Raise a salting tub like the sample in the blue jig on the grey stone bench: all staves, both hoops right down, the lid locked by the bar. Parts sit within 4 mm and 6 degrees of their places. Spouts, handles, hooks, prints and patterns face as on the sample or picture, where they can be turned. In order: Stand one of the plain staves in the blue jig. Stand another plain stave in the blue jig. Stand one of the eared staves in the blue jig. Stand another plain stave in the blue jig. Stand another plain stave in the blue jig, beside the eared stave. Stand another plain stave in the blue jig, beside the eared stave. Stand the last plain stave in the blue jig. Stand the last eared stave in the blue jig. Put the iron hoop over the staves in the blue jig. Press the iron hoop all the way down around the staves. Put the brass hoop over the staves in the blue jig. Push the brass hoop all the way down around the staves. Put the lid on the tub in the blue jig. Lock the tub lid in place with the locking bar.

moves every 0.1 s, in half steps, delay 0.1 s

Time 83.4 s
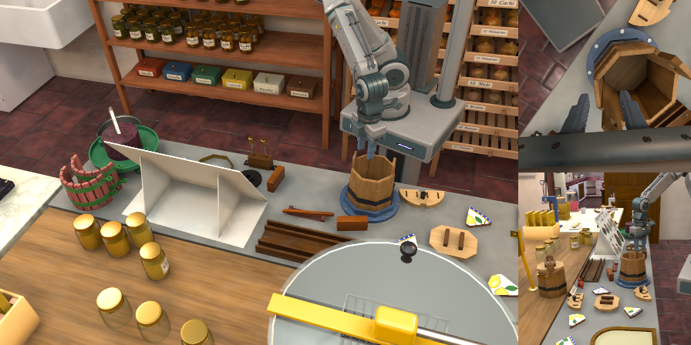C543 R559740521501600500542500409040e537636592

R498560499
R500566497
R501564498
R501554498
R502540497
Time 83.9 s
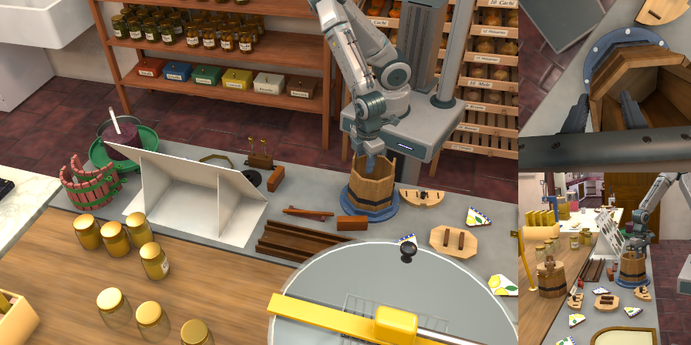C543 R559757521501600501542500409040e533641581

R501528496
R500520497
R500518500
R500520500
R500522500498500499500
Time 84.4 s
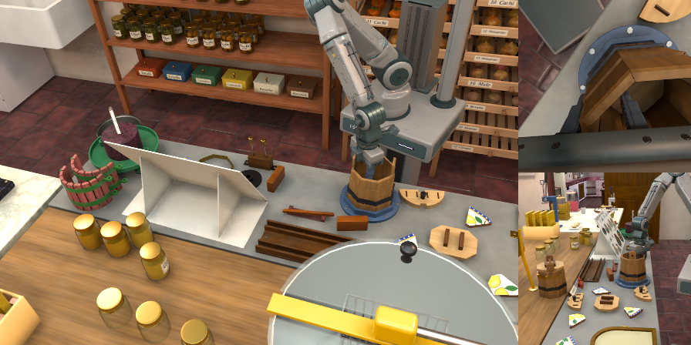C543 R559763520500600501542501409041e532643577

hold
hold
R501512498
R501500498
R499476502
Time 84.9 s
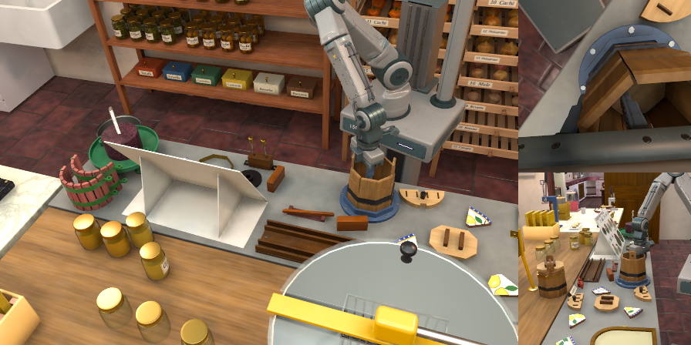C543 R559763520500600502542501409040e533643577

R498448506e510480549
R499426507e517474559
R499420504
R500430500
R500446500
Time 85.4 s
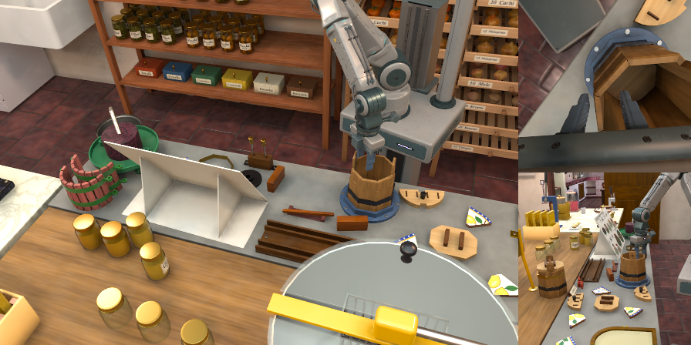C543 R559747521501600500542500409040e537636591

R500470500
R500490500
R501498498
hold
R500500500500502500540
